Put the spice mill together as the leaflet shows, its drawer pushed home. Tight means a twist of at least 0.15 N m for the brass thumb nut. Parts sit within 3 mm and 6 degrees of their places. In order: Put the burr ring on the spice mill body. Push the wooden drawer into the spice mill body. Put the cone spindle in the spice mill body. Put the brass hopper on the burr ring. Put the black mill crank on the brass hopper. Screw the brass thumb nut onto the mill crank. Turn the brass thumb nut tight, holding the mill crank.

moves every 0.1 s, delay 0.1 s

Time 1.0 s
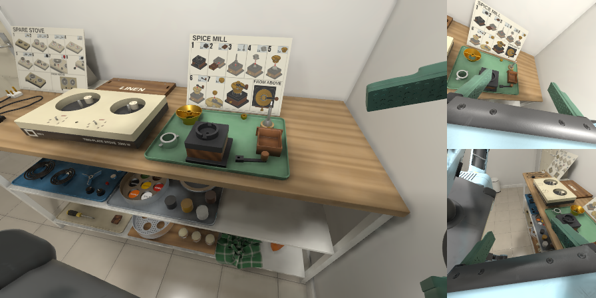C542 R523520267415543531525481595110e594567266 L474493317554545571583462460110e374497266 E518543

hold
B500501500
B501503499
B502506497
B502510495
B503514494
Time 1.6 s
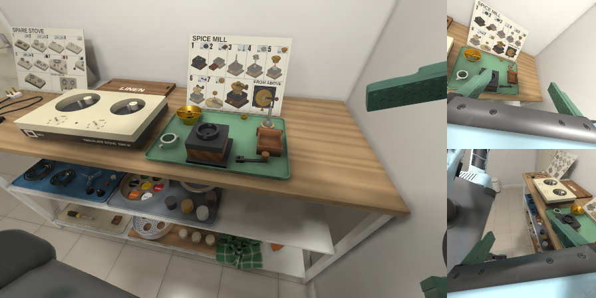C542 R523520267415543531525481595110e594567266 L474493317554545571583462460110e373497266 E518543

B504516492
B505519491
B506522490
B506524489
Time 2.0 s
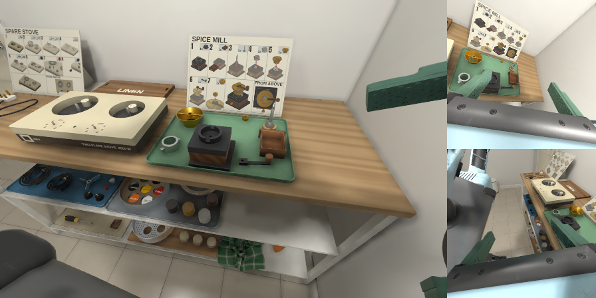C542 R523520267415543531525481595110e594567266 L474493317554545571583462460110e373497266 E518543

B506527488
B507529486
B508531485
B509533485
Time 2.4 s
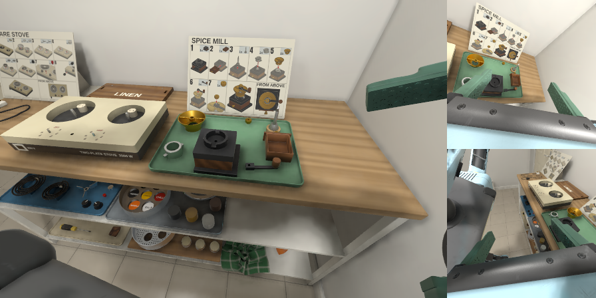C542 R523520267415543531525481595110e594567266 L474493317554545571583462460110e374497266 E518543

B509535484
B509536483
B509537483
B510537483
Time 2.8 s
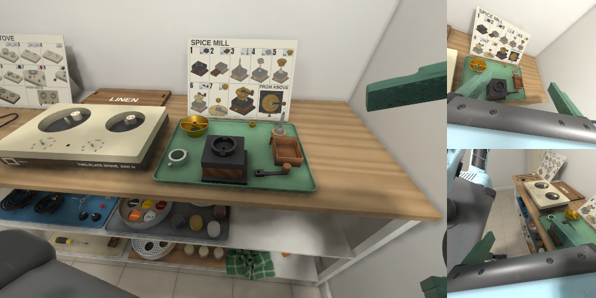C542 R523520267415543531525481595110e594567266 L474493317554545571583462460110e374497266 E518543

B510538482
B510539482
B510539482
B510538482
